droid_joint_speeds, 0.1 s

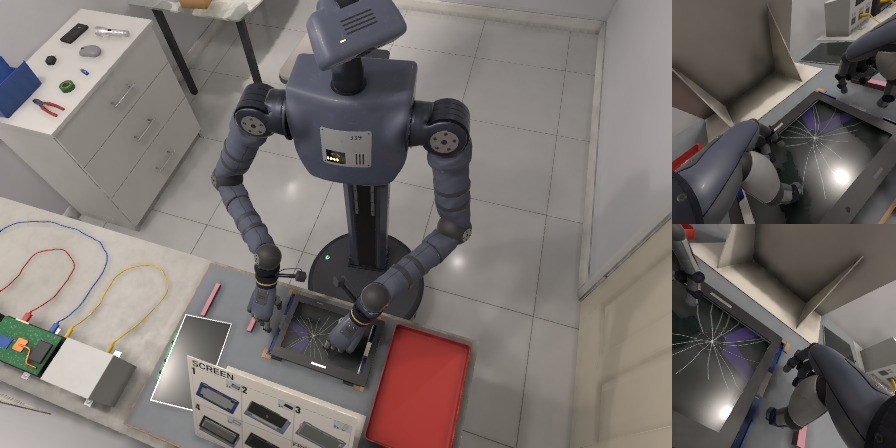R joints 0 33 -36 113 -2 -68 55, 432 -187 41, 0 3 -100, 99 -13 0, 38, tips 15 10 125, 15 83 125, 6 43 75, -10 40 66, -19 34 61. L joints 10 14 -36 99 23 -59 15, 458 9 51, -11 -24 -97, -90 44 0, 38, tips 16 -11 124, 15 -83 125, 6 -44 75, -10 -40 67, -20 -34 60. Torso joints 845. Base. Camera 804 183 1283, -50 -17 -85, -20 98 -8

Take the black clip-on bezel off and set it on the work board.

[-0.12, 0.20, 0.23, 0.04, 0.48, 0.44, 0.05, 0.61, 0.000, 0.000, 0.000, 0.000, 0.000, 0.000, 0.000, 0.000, 0.000, 0.000, 0.000, 0.000, 0.000, 0.000, 0.000, -0.24, 0.25, 0.40, 0.18, 0.02, 0.10, 0.26, 0.61, 0.000, 0.000, 0.000, 0.000, 0.000, 0.000, 0.000, 0.000, 0.000, 0.000, 0.000, 0.000, 0.000, 0.000, 0.000, 0.001, 0.000, 0.000, 0.00]
